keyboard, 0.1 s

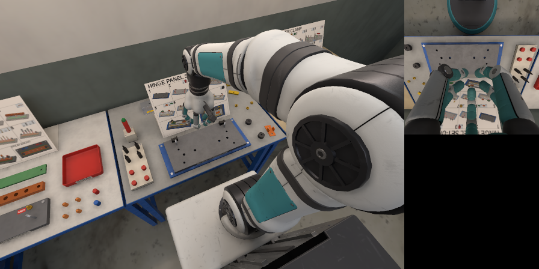R -9 524 426, 0 100 0, -87 0 50, 32, tips 0 -24 147, 23 -7 146, 14 20 147, -14 19 146, -23 -7 146. Base. Head -23 55. Camera 825, 0 82 57, 100 0 0

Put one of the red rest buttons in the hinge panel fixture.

> a6 f6 s4 e1
